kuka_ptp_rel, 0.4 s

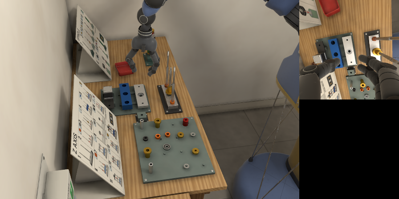R joints 124 35 -125 102 -69 19 -13, 804 -240 167, 7 -1 -100, -97 24 -7, 51, tips 0 -38 176, 15 36 178, -15 36 178. Torso joints 555. Base. Camera 961 933 976, -12 -76 -64, -99 16 0

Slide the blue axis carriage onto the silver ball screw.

PTP_REL {A1 -7.23, A2 -0.89, A3 0.63, A4 -6.82, A5 3.91, A6 -6.58, A7 -14.87}
GRIP(51.6)
